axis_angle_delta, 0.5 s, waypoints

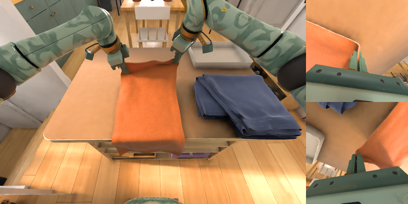R 675 -102 102, 26 14 -95, -78 61 -13, 4. L 651 120 64, 21 -19 -96, 97 16 18, 3. Base. Head 0 53. Camera 215 0 405, 61 0 -80, 0 -100 0

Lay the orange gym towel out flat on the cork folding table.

right position: 0.0 -0.1 0.0; rotation: -0.59 0.23 0.77 0.6; gripper: 0.6
left position: 0.0 0.1 0.0; rotation: 0.71 -0.44 -0.54 0.2; gripper: 0.1
base: 3.9 0.0 0.0
head: 0.0 -0.1
